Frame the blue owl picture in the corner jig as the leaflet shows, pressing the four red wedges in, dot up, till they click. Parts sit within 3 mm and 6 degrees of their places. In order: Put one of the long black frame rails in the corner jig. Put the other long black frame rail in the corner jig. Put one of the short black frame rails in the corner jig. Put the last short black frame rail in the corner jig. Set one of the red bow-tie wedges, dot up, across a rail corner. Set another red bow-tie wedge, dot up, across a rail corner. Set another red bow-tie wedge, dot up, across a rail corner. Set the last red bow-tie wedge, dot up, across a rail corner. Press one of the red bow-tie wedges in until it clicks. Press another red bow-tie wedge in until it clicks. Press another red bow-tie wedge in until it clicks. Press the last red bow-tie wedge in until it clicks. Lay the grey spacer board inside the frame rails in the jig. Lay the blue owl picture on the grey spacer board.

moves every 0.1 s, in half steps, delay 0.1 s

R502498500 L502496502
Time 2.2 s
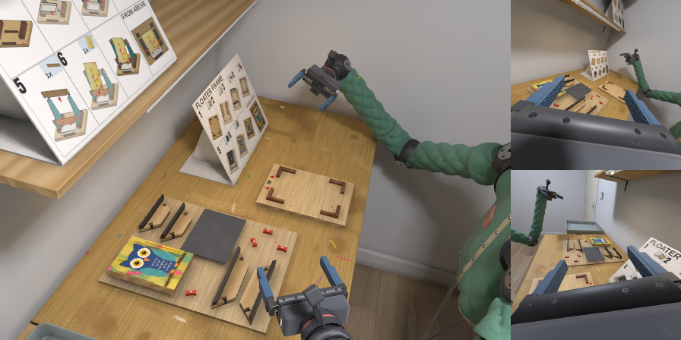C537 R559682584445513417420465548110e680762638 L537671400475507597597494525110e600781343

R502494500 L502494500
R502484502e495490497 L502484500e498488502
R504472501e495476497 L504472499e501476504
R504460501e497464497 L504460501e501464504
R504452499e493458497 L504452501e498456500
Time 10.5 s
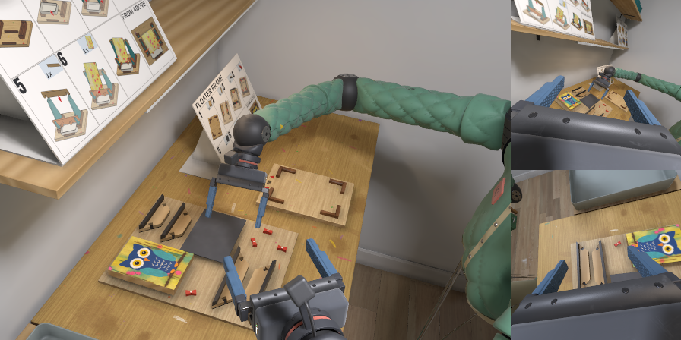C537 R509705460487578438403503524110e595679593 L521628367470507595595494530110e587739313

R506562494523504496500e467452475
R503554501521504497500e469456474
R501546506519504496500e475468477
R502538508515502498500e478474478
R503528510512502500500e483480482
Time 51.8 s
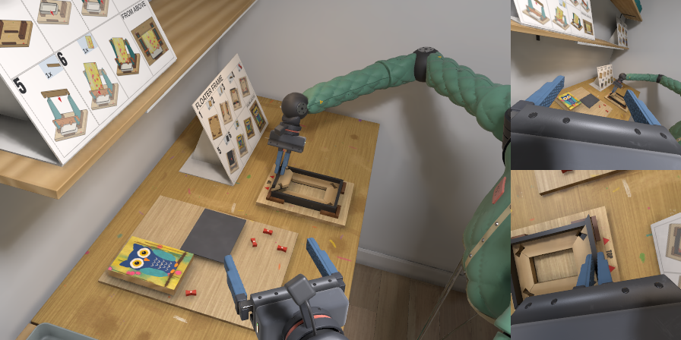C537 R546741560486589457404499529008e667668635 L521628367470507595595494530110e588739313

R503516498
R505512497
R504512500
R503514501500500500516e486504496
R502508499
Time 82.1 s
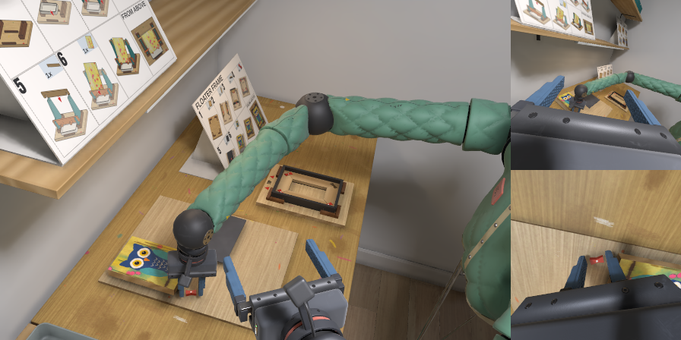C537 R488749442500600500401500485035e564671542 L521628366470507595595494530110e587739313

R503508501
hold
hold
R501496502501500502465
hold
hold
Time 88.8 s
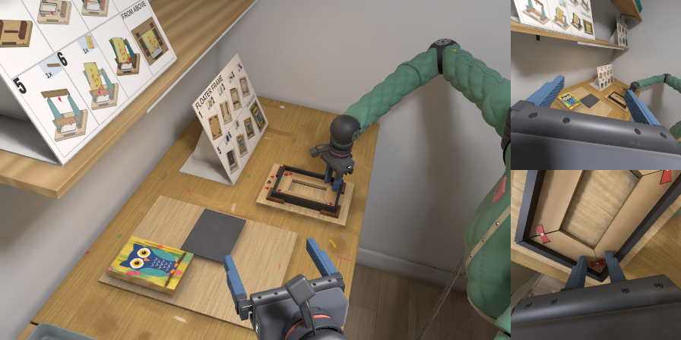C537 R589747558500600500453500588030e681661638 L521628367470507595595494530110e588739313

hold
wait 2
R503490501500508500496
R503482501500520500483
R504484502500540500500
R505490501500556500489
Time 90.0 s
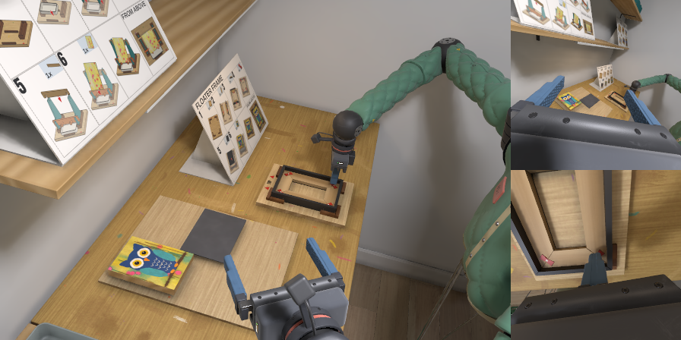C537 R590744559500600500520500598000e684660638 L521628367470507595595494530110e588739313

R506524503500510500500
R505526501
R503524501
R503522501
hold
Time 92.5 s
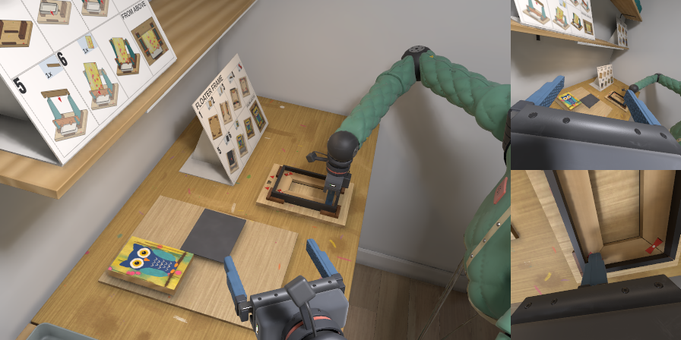C537 R584747535500600500528500596000e659667633 L521628367470507595595494530110e588739313

R487474505
R471464514e485478497
R449476520
R432490523
R422500524
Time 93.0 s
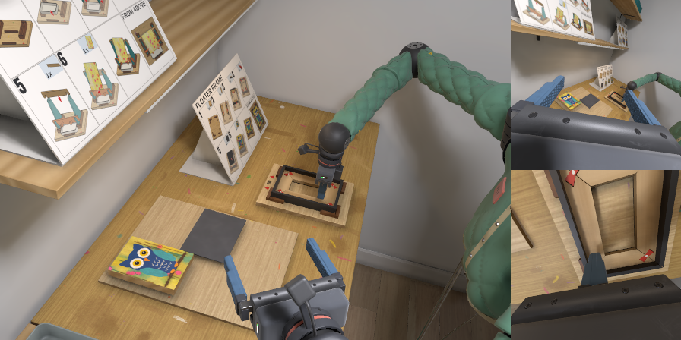C537 R575743538500600500528500596000e657664633 L521628366470507595595494531110e588739313

R420500525
R420500525
R424500525e454500485
R434504522e456502484
R446508515e458504483
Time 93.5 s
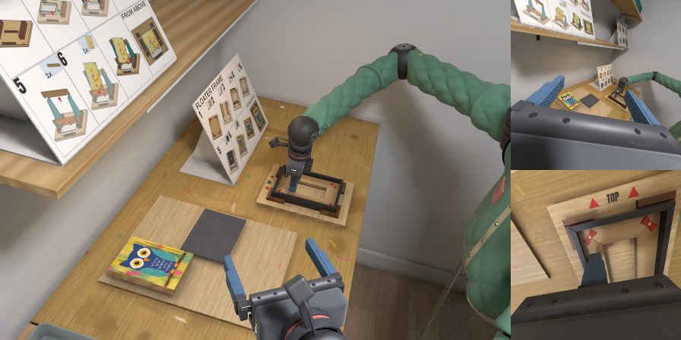C537 R554743545501600500528500596000e646665630 L521628367470507595595494530110e588739313

R468518509
R486526503
R498528501
R502522499
R502522499
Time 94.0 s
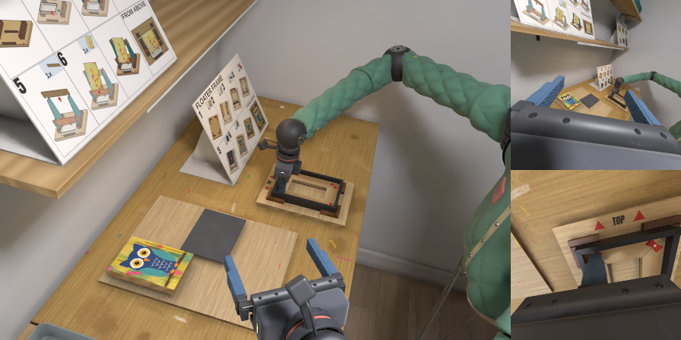C537 R548747546500600500528500596000e641666628 L521628367470507595595494530110e587739313

hold
hold
hold
R503504501
R505488504
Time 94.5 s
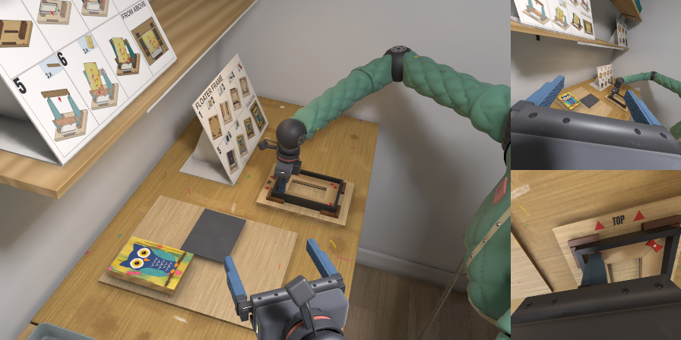C537 R548747546500600500528500596000e641667627 L521628367470507595595494530110e587739313

R510474522
R520466544
R529476566
R531490582e558488520
R526502582e551488517
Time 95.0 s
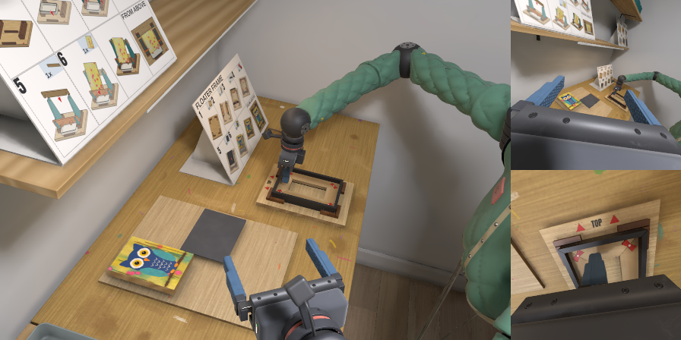C537 R552743557500600500528500596000e649664631 L521628367470507595595494530110e587739313

R521508573
R513520548
R505528525
R501530506
R501524502
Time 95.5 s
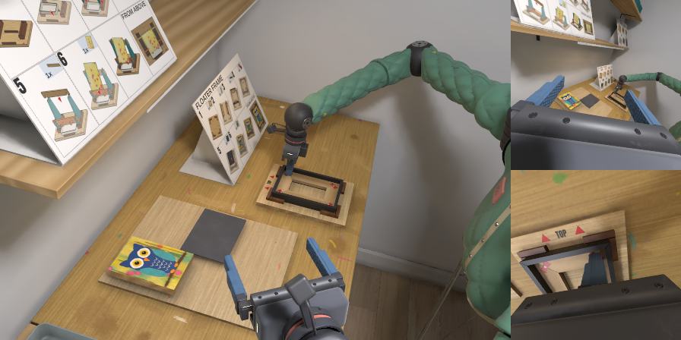C537 R555747570500600500528500596000e660663634 L521628367470507595595494531110e587739313

R503522501
hold
hold
hold
hold
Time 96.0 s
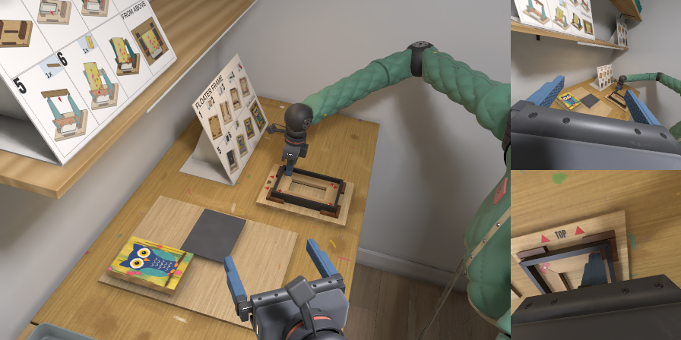C537 R555747570500600500528500596000e660663634 L521628367470507595595494530110e587739313

L503496505
L500496512499502498500
L499496522497504495500
L496494533496504493500e482486501
L496494541493504492500e477484504
L495496551492506491500e472478504
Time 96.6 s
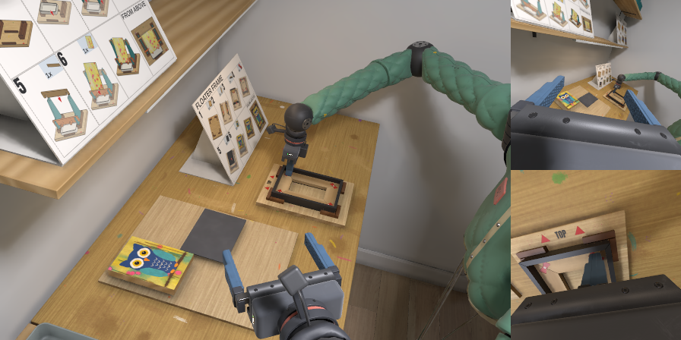C537 R555747570500600500528500596000e660664634 L520628370472509596595491529110e586737313

L493496560490508487500e469472499
L492498567489508485500e465468499
L493500573487508485500e463464500
L496502581485508481500e460460502
L497504583482506480500e459456501
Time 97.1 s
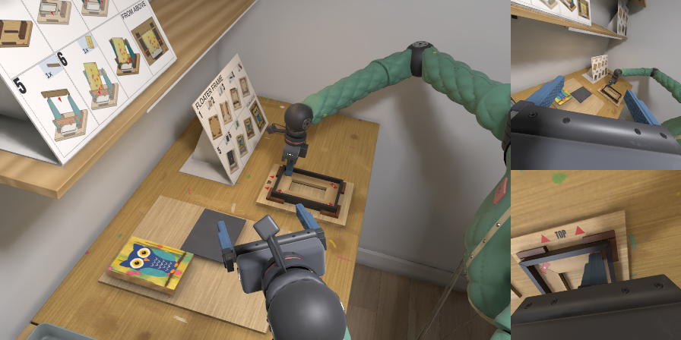C537 R555747570500600500528500596000e660664634 L518628386481521596596482523110e578730313

L499510583481506479500
L500516585478504478500
L500522585475502477500
L504526583475500477500e461442497
L505532578473498476500e463442496
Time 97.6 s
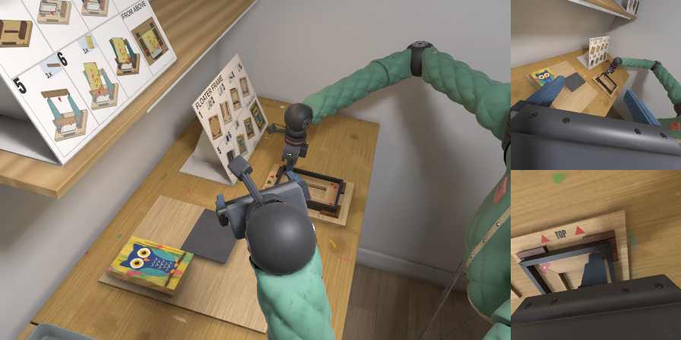C537 R555747570500600500528500596000e660663634 L516632408491542591592468524110e567716312

L504538571471496477500e465438495
L504544567470494476500e466436497
L505548557468490477500e471436494
L505552548467488479500e474436492
L501556538467484479500e478436490
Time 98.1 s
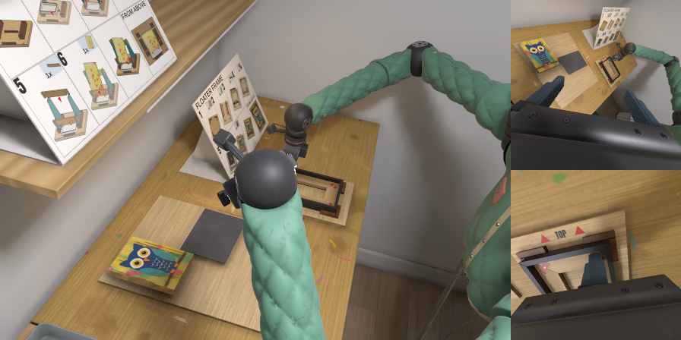C537 R555747570500600500528500596000e660663634 L517644426499565576582457538110e559700310

L501560530467482479500e481438490
L501560518468482481500e485442490
L499560510468480484500e486442492
L497560502469478486500e490444490
L497558495472480488500e494452490
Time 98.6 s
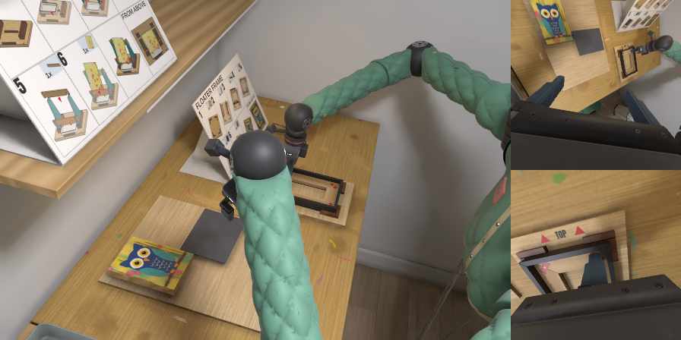C537 R555747570500600500528500596000e660663634 L516660433502584554566458562110e554683306

L498554488473480490500e498458488
L496552481473478490500e497456490
L497548479476478491500e500462488
L496544477479480491500e499466494
L498538476480482493500e501470490
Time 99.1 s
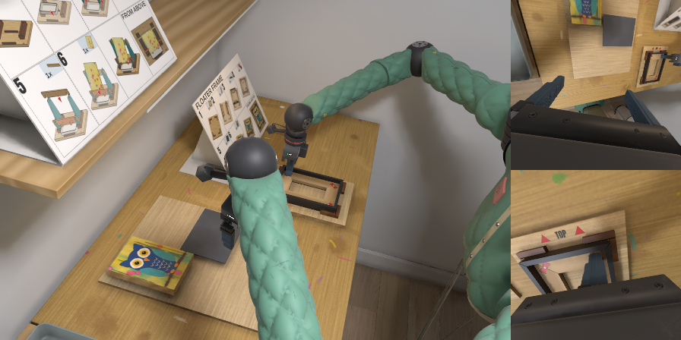C537 R555747570500600500528500596000e660663634 L515675429503594533548470583110e554671302

L498534476481484495500e501474490
L498528476485486497500e501478495
L498524480489488497500e501486497
L500518484491490496500e498488501
L500514488492492498500e499492498
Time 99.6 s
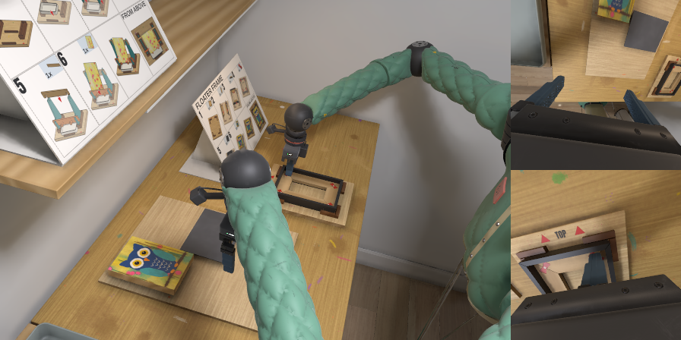C537 R555747570500600500528500596000e660663634 L514685422504598519534481592110e556664299

L500506493495494499500e496492505
L501502497
hold
hold
hold
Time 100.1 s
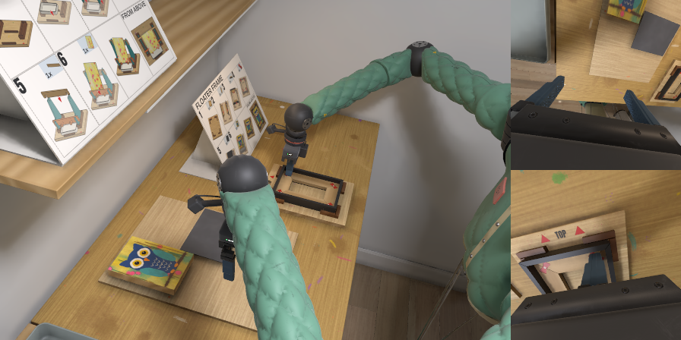C537 R555747570500600500528500596000e660663634 L513687420505599515530484594110e556662298

hold
hold
L505496504
hold
L504496502
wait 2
R503506501 L499510514498500501460
R503488501500500500514 L495526531498500501460
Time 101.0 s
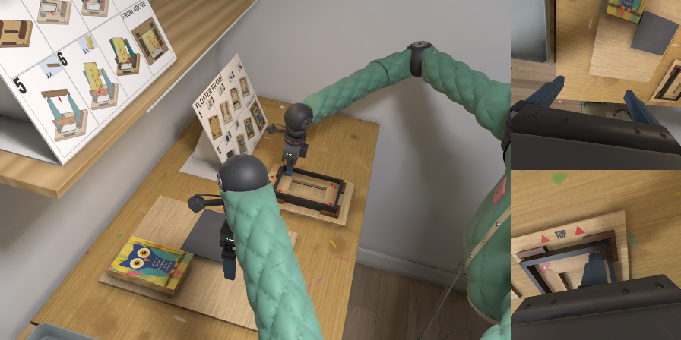C537 R555747570500600500528500596000e660663634 L514687421505599515530484594110e556662298

R500462493 L492542546500500500460
R495440480498500501535 L491548553501500502460
R482428460e464480493 L492556558501500502460
R465430444497500502500e437484483 L490560559500500500472
R449446428494500501500e420492477 L487564563
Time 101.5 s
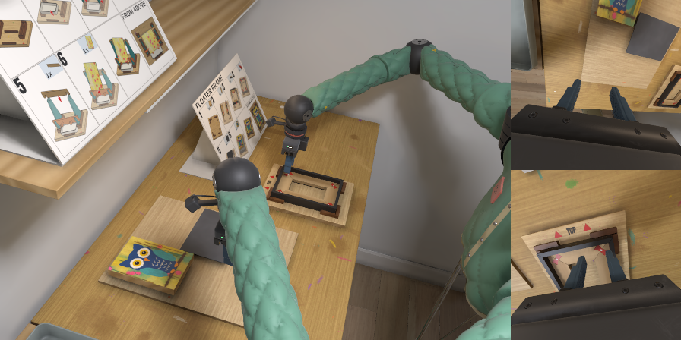C537 R553738566500600499528501596036e658660634 L511698433505599515530484594043e550667307

R441468421494502501500e412502472 L484564565
R437482414492502502500e407506466 L485564566501500502500
R437488414492500502500 L487562565
R439492413493500504500 L488558564
R441496414493500504500 L489558562
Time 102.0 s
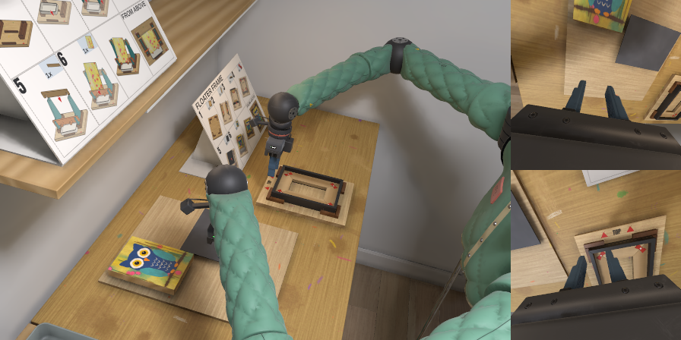C537 R537730546499600493529507595036e638659627 L507716450505599515530485594036e542676322

R444504419492502502500 L488554555
R446510422492502502500 L489550553
R452516433495500503500e434520457 L490546547
R460522442495500503500e442520459 L494544542
R470530452 L499540538
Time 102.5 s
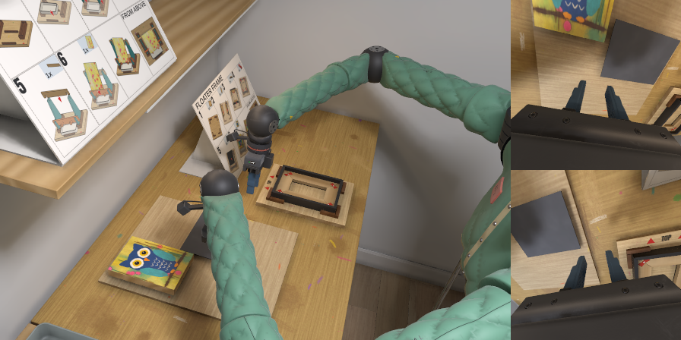C537 R522732525497599487529514595036e619664616 L503730465505599515530485594036e537684336

R479538455 L504540535
R485536465 L505534529
R491530473 L507526524
R498516485 L508514514
L505502504
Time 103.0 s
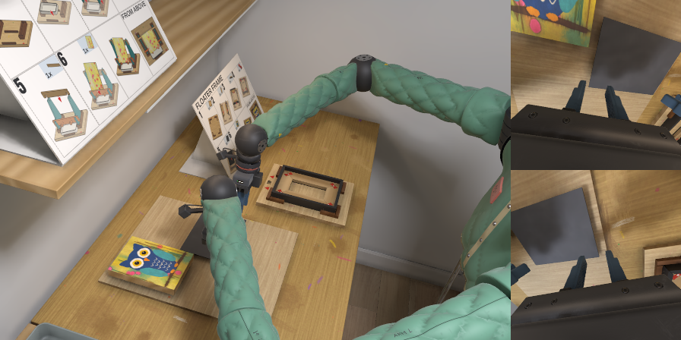C537 R516741515496599485530515594036e610669609 L503741474505599515530485594036e536689344

hold
hold
hold
R500498500
hold
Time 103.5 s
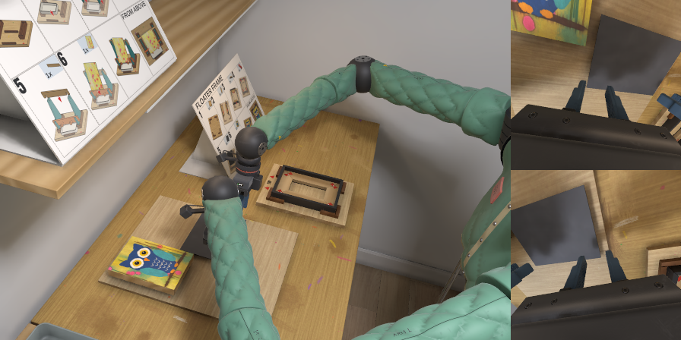C537 R516742514496599485530515594036e610670609 L503741474505599515530484594036e536690344

L501498497
hold
hold
hold
R499514491499500503500 L504512500
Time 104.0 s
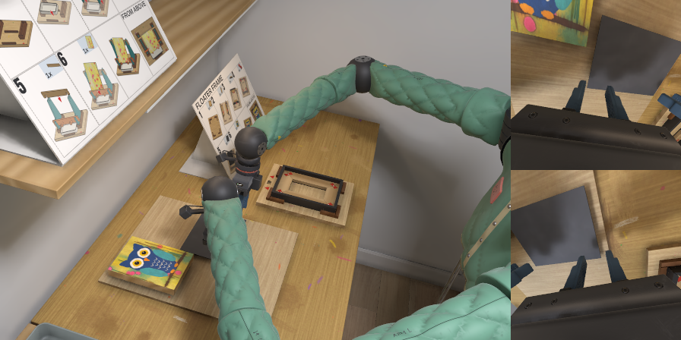C537 R516742514496599485530515594036e609670609 L503741474505599515530484594036e536690344

R497528483 L505528501
R500534484 L505534501500498500500
R499526491 L504528502
R500518493 L504518502
R500508493 L505510504
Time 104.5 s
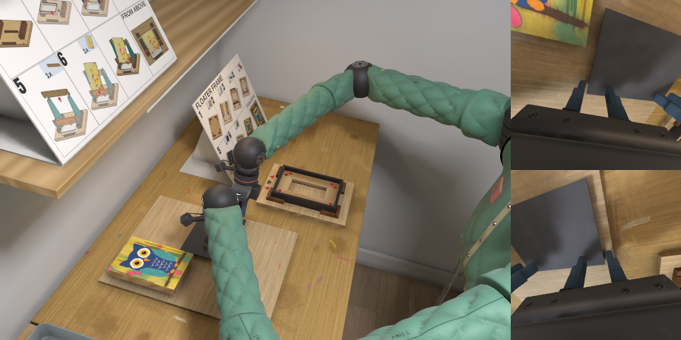C537 R515749512495599485530516594036e608673607 L504748475505599515529484594036e537693345

R500502493 L505504504
R500498493 L504500507
R500498493 L504496507
R500498496 L503496505
R500498496
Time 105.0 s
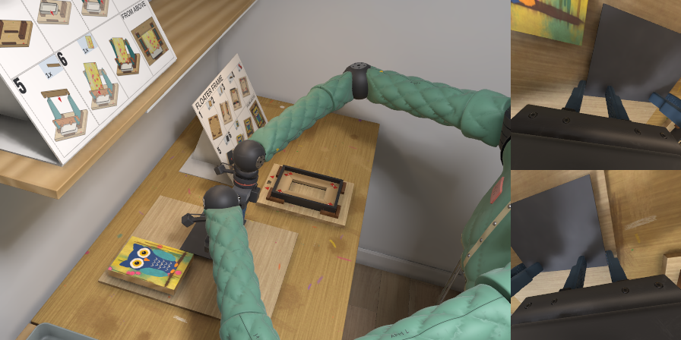C537 R515750510495599485530516594037e607674606 L504749476505599515529485595037e537694346

hold
hold
R501478495 L505476504e493490511
R504456495 L506456506
R512444500498502501500 L510444510501504502500
R524446505498508501500e509478511 L517448518501510502500
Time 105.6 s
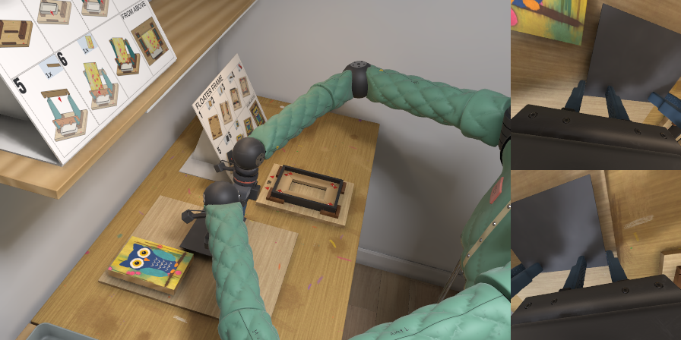C537 R515746510495599486530515594037e607672606 L504746476504599514529485595038e536691346

R545448514498518501500 L528448532502518499500
R563454522497526499500 L537454544502526499500
R568464523497530499500 L540462549502532499500
R567474520498530501500 L536474546502532499500
R560484512498534501500 L529484543502534499500
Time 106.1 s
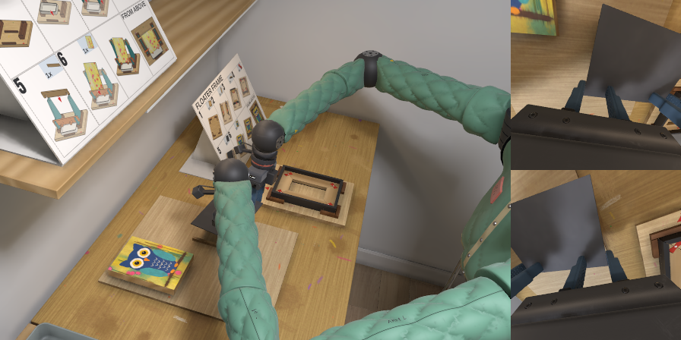C537 R527734515492599487546515588037e617666614 L511734483506599513546486588038e532686352

R555488508497536499500 L526488541502536499500
R554490506497538499500 L525488543502538499500
R555490508498536501500e533502518 L527490547502538499500
R556492509498536501500e533496518 L532492551502538499500
R554492510498538501500e532498516 L533494553502538499500
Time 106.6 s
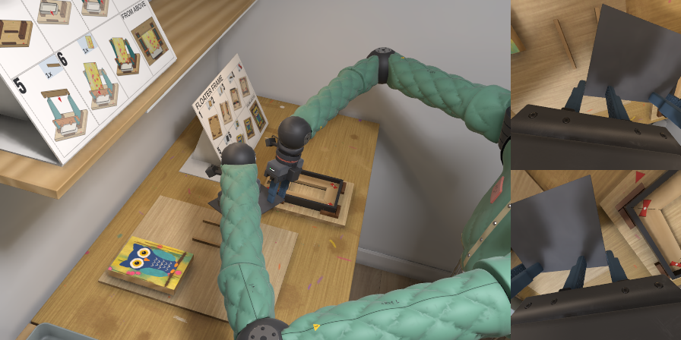C537 R542732519488599490571516568037e629666622 L516731494510599510571486569038e529685364

R553492511498538501500e534504515 L535494556501538497500
R550494511497536499500 L535494556501538497500
R548496512493536500500 L536494558496538498500
R546496513491538501500 L538494559494538497500
R545496514490536499500 L540494562493536495500
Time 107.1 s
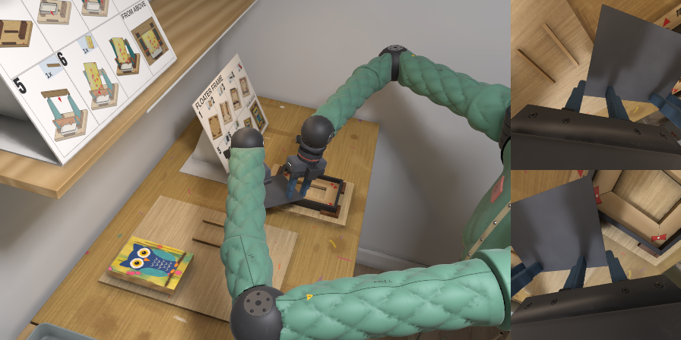C537 R556731523486599492590516540037e640666627 L523731508513599504590486541038e527683381

R546498515490536499500 L543496563491538496500
R541498516488536500500 L542498561492538498500
R538498515488538500500 L542500561492536498500
R533500513491536501500 L539502561493536495500
R529502511491534501500e541500511 L537504557493536495500
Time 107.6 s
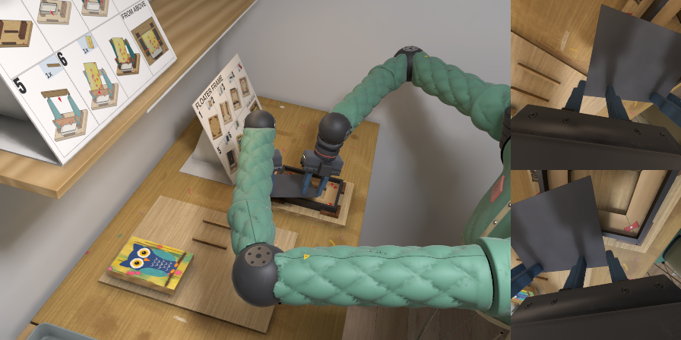C537 R568732528485598488598516507037e654667632 L532731524514599490599487511038e527680403

R526504513493530500500 L536506551494530497500
R525506516496526500500 L537508545496524498500
R525510516499522503500 L539510544499522498500
R524514518499522503500 L539514544502522499500
R521514516501520502500 L536516539502520499500
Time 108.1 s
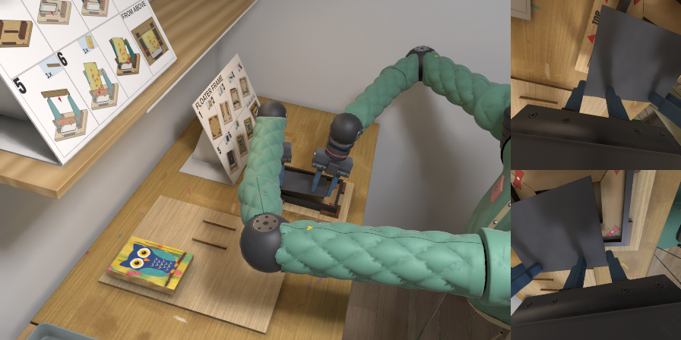C537 R576734532482598488597515481037e665667635 L540734538512598482598485486038e530678421

R514512513501516502500 L529514530501516497500
R506504506501510502500 L518506515499510498500
L511500503
hold
hold
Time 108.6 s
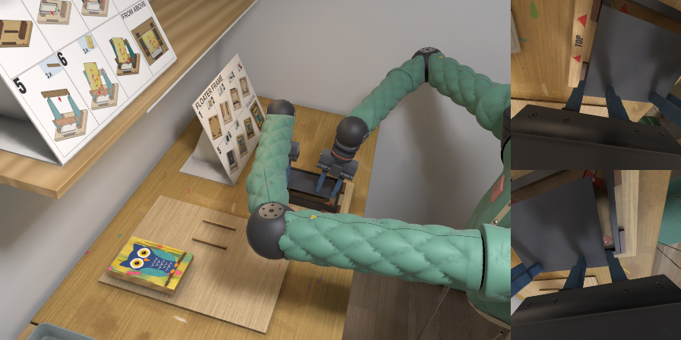C537 R579737535481598490594515470037e670668636 L545737545509598480596486475038e533679429

R505498501 L516498500503500498500
R515498505503500501500 L524500502
R517498506 L527500503
R514498504 L524498502501500497500
R507504500 L516504500
